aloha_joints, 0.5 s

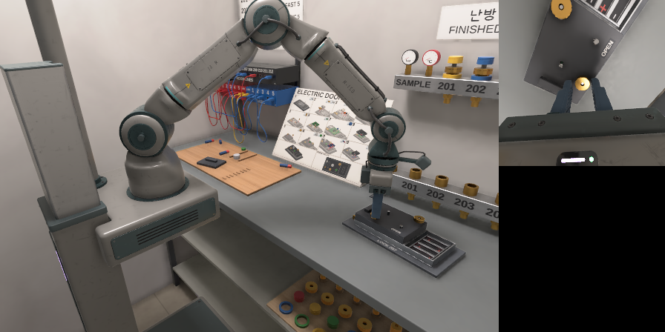R joints 37 48 -14 89 14 45 4, 455 -417 76, 0 -1 -100, -88 -48 0, 29. Torso joints 544. Base. Camera -220 -750 511, 57 72 -40, 77 -64 -5
[0.650, 0.834, -0.241, 1.556, 0.251, 0.777, 0.077, 0.27, 0.544, 0.000, 0.000, 0.000]

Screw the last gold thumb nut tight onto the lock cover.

[0.839, 0.823, 0.034, 1.551, -0.033, 0.766, -0.834, 0.27, 0.544, 0.000, 0.000, 0.000]
